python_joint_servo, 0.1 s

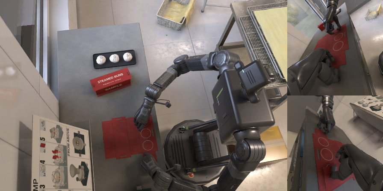R joints 30 29 -41 107 53 -55 -14, 448 -20 11, 17 25 -95, 49 82 30, 17, tips 16 24 105, 17 67 108, 6 43 75, -10 40 67, -21 39 60. L joints 18 31 -12 106 66 -81 -40, 427 182 -3, 5 -11 -99, -43 89 -12, 14, tips 16 -26 105, 17 -68 108, 6 -43 74, -10 -40 66, -21 -39 59. Torso joints 334. Base. Camera 519 436 1443, -6 -41 -91, -100 9 3
right.servo_j([0.524, 0.502, -0.724, 1.875, 0.931, -0.955, -0.243])
right.gripper.move(0.017)
right.move_thumb(0.016, 0.024, 0.105)
right.move_index(0.017, 0.067, 0.108)
right.move_middle(0.006, 0.043, 0.075)
right.move_ring(-0.010, 0.040, 0.067)
right.move_little(-0.021, 0.039, 0.060)
left.servo_j([0.314, 0.542, -0.210, 1.855, 1.146, -1.406, -0.697])
left.gripper.move(0.014)
left.move_thumb(0.016, -0.026, 0.105)
left.move_index(0.017, -0.068, 0.108)
left.move_middle(0.006, -0.043, 0.074)
left.move_ring(-0.010, -0.040, 0.066)
left.move_little(-0.021, -0.039, 0.059)
torso.move(0.334)
base.move(0.000, 0.000, 0.000)

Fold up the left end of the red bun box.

right.servo_j([0.507, 0.506, -0.723, 1.869, 0.936, -0.932, -0.258])
right.gripper.move(0.021)
right.move_thumb(0.018, 0.019, 0.106)
right.move_index(0.017, 0.067, 0.107)
right.move_middle(0.006, 0.044, 0.074)
left.servo_j([0.322, 0.539, -0.212, 1.865, 1.147, -1.413, -0.679])
left.gripper.move(0.015)
left.move_thumb(0.017, -0.026, 0.107)
left.move_middle(0.006, -0.043, 0.075)
left.move_little(-0.021, -0.039, 0.060)
